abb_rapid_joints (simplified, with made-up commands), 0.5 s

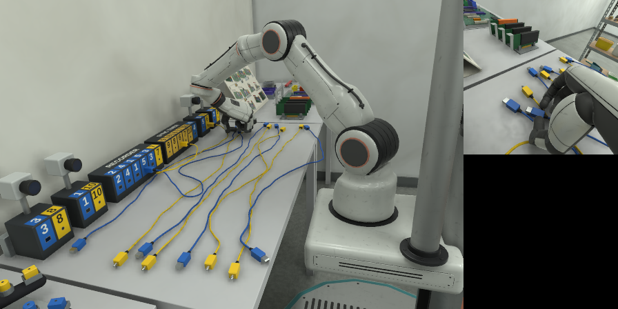R joints 27 39 78 -71 94 122, 553 -453 4, 15 -34 -93, -91 -42 1, 7, tips 25 46 155, 25 88 157, 8 61 105, -14 57 94, -31 55 85. Torso joints 344. Base. Camera 86 826 429, 35 -87 -36, -94 -34 -8
MoveAbsJ [27.2,38.7,77.7,-70.6,93.6,121.7], v10, fine, tool0;
g_MoveTo 7.5;
Set_thumb [24.5,46.0,154.7];
Set_index [24.9,88.4,156.9];
Set_middle [8.5,61.1,104.8];
Set_ring [-14.0,57.2,93.9];
Set_little [-30.6,55.5,84.6];
Set_torso [344.2];
Set_base [0.0,0.0,0.0];

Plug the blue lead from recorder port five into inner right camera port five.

MoveAbsJ [27.2,38.9,78.1,-70.4,92.9,122.6], v10, fine, tool0;
g_MoveTo 3.6;
Set_thumb [24.2,49.1,154.5];
Set_index [25.5,84.3,156.8];
Set_middle [8.3,61.4,105.2];
Set_ring [-14.0,57.3,94.1];
Set_little [-30.3,55.5,84.7];
